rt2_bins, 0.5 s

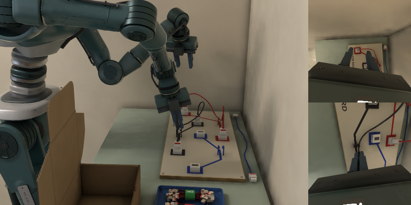R 450 85 847, 24 16 -96, 95 16 26, 3. L 457 341 999, 12 45 -88, 96 -27 -1, 40. Base. Camera 492 -1166 1335, -10 95 -31, 99 10 0

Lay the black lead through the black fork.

0 128 128 108 128 128 138 254 128 128 128 128 128 128 163 128 128 128
